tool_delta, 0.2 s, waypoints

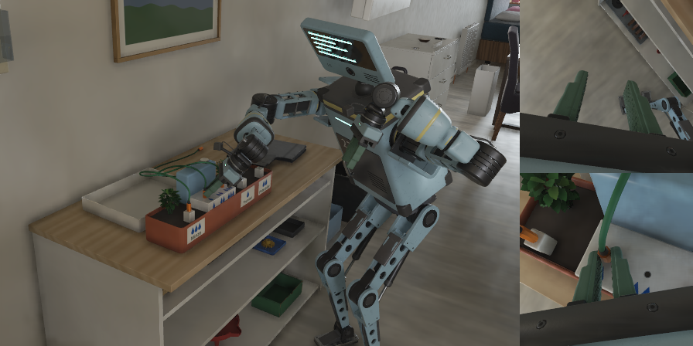R -127 769 1597, -67 74 -5, -7 1 100, 12. L 281 566 1421, -37 93 -2, -9 -1 100, 43. Base. Camera 905, 2 40 92, 100 -5 0

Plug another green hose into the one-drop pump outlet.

R501500498500497500488 L500500500 B500500500
